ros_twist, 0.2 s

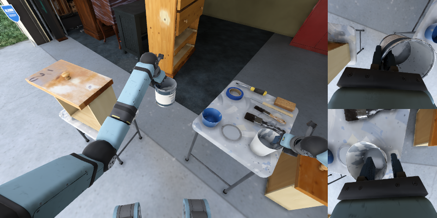R 413 -573 735, 50 -20 -84, -52 -85 -11, 42. L 729 -14 852, 30 -20 -93, -58 -82 -1, 10. Camera 145 -5 1338, 64 -4 -76, -7 -100 0

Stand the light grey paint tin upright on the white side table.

right_twist: {linear: {x: 0.011, y: 0.087, z: 0.138}, angular: {x: 0.00, y: 0.00, z: 0.00}}
right_gripper: {position: 0.042}
left_twist: {linear: {x: 0.000, y: 0.000, z: 0.000}, angular: {x: 0.00, y: 0.00, z: 0.00}}
left_gripper: {position: 0.000}
